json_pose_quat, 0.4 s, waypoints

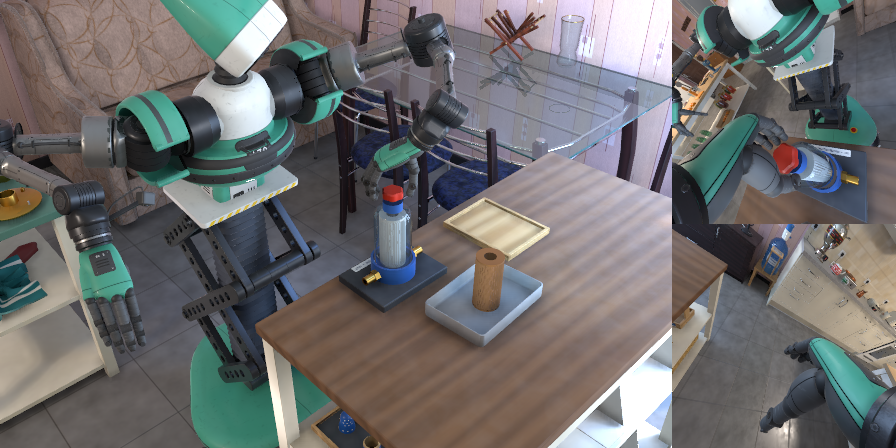R 370 -449 211, 0 1 -100, 97 -25 0, 96, tips 15 -12 123, 21 106 124, 4 106 125, -13 107 122, -28 104 102. L 417 132 231, 0 0 -100, 78 63 0, 55, tips 15 -12 124, 21 -81 125, 4 -82 125, -13 -82 122, -28 -84 110. Base. Camera 1259 -702 968, -64 52 -57, 65 76 -5
{"right": {"position": [0.370, -0.449, 0.211], "rotation": [0.002, -0.789, -0.614, -0.003], "gripper": 0.096, "thumb": [0.015, -0.012, 0.123], "index": [0.021, 0.106, 0.124], "middle": [0.004, 0.106, 0.125], "ring": [-0.013, 0.107, 0.122], "little": [-0.028, 0.104, 0.102]}, "left": {"position": [0.417, 0.132, 0.231], "rotation": [0.001, -0.431, -0.902, -0.001], "gripper": 0.055, "thumb": [0.015, -0.012, 0.124], "index": [0.021, -0.081, 0.125], "middle": [0.004, -0.082, 0.125], "ring": [-0.013, -0.082, 0.122], "little": [-0.028, -0.084, 0.110]}, "base": [0.000, 0.000, 0.000]}

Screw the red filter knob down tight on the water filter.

{"left": {"position": [0.416, 0.129, 0.231], "rotation": [0.000, 0.003, -1.000, 0.000], "middle": [0.004, -0.083, 0.125], "little": [-0.028, -0.083, 0.110]}}
